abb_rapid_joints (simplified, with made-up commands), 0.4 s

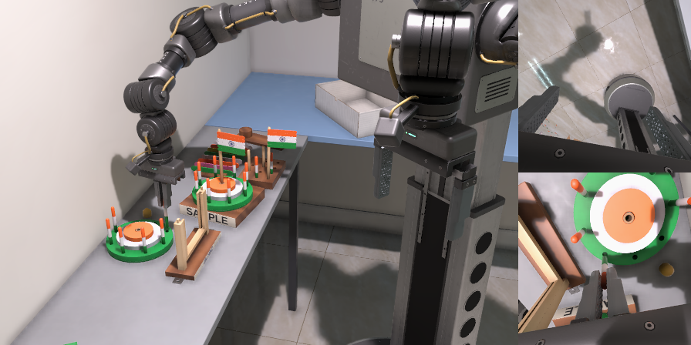R joints 60 52 -88 84 -66 -16 90, 475 -424 108, 0 0 -100, 48 -88 0, 7. L joints -41 137 44 104 -74 31 141, 496 394 505, 0 0 -100, 0 -100 0, 110. Torso joints 890. Base. Camera 1019 827 908, -49 -73 -47, -83 56 -2
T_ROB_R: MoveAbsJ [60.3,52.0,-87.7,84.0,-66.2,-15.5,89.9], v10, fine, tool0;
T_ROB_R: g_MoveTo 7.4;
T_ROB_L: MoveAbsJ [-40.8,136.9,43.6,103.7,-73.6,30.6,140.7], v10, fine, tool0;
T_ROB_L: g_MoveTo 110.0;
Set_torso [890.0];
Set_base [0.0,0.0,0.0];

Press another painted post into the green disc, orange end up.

T_ROB_R: MoveAbsJ [59.5,51.1,-87.9,82.1,-65.1,-15.5,88.7], v30, fine, tool0;
T_ROB_R: g_MoveTo 0.4;
T_ROB_L: MoveAbsJ [-40.7,136.9,43.6,103.8,-73.6,30.6,140.8], v10, fine, tool0;
Set_base [0.2,0.0,0.0];
